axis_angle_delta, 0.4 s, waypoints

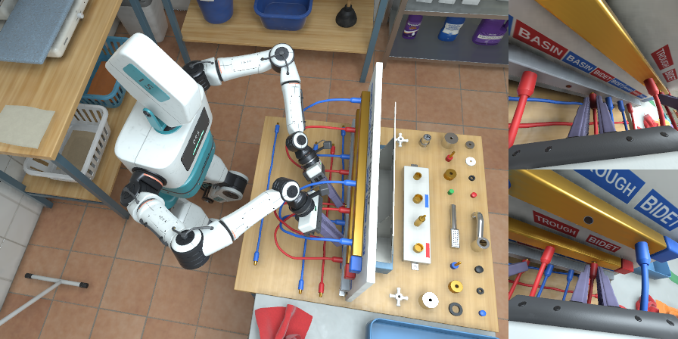R 662 -165 983, 68 -16 -71, 15 -93 35, 16. L 639 -5 871, 72 -48 -49, 10 -64 77, 15. Base. Camera 607 -512 2159, -20 38 -90, 95 31 -8

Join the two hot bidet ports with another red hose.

right position: 1.8 0.2 0.0; rotation: -0.92 -0.39 0.03 10.8; gripper: 0.0
left position: 2.2 1.0 0.4; rotation: 0.92 -0.14 0.38 6.4; gripper: 0.0
base: 0.0 0.0 0.0
